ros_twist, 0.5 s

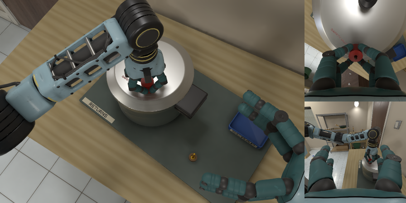R 475 -90 436, -1 100 -7, 100 1 -4, 112, tips 19 -66 131, 19 66 131, -19 66 131, -19 -66 131. L 587 133 212, 0 0 -100, 67 -74 0, 9, tips 19 13 130, 19 -12 131, -19 -8 131, -19 9 132. Base. Camera 344 -61 807, 32 24 -92, 52 -86 -5

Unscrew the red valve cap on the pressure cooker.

right_twist: {linear: {x: 0.000, y: 0.000, z: 0.000}, angular: {x: 0.00, y: 0.00, z: 0.00}}
right_gripper: {position: 0.112}
right_thumb: {thumb_x: 0.000, thumb_y: 0.000, thumb_z: 0.000}
right_index: {index_x: 0.000, index_y: 0.000, index_z: 0.000}
right_middle: {middle_x: 0.000, middle_y: 0.000, middle_z: 0.000}
right_ring: {ring_x: 0.000, ring_y: 0.000, ring_z: 0.000}
left_twist: {linear: {x: 0.000, y: 0.000, z: 0.000}, angular: {x: 0.00, y: 0.00, z: 0.00}}
left_gripper: {position: 0.016}
left_thumb: {thumb_x: 0.000, thumb_y: 0.006, thumb_z: 0.001}
left_index: {index_x: 0.000, index_y: -0.011, index_z: 0.002}
left_middle: {middle_x: 0.000, middle_y: -0.014, middle_z: 0.002}
left_ring: {ring_x: 0.000, ring_y: 0.015, ring_z: 0.002}
cmd_vel: {linear: {x: 0.000, y: 0.000}, angular: {z: 0.000}}
